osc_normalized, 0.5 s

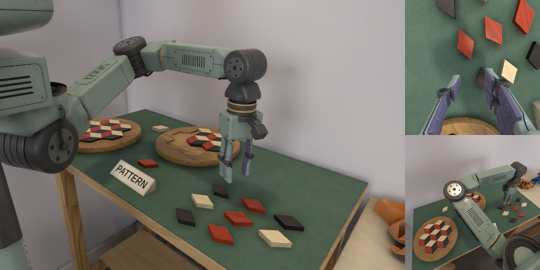R 546 -264 933, 0 0 -100, -89 45 0, 42. Base. Camera 21 -563 1270, 73 56 -38, 62 -79 3

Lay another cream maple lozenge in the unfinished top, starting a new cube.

[-0.339, -0.606, -0.023, 0.005, -0.006, 0.051, 0.29, 0.000, 0.000, 0.000]
